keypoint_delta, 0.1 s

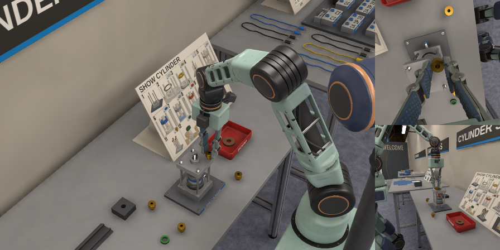R 60 1101 1093, 1 100 0, 82 0 -57, 23. Camera 1289, -1 67 74, 100 1 0

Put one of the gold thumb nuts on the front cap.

R500501499521500507482500497
